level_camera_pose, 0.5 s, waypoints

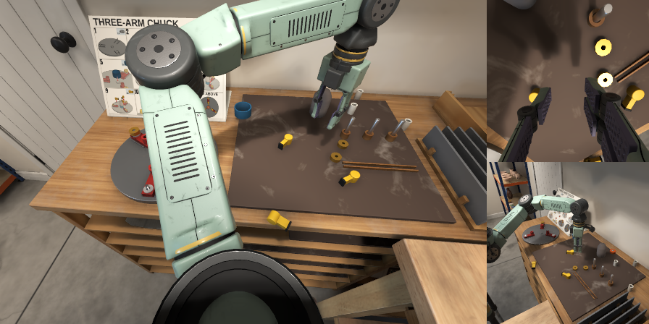R 216 351 444, -1 100 0, 72 0 -70, 42. Camera 1337, 0 78 63, 100 0 0
R554588361499600500572500430042

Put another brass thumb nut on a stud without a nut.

R574598360500600500585500448042
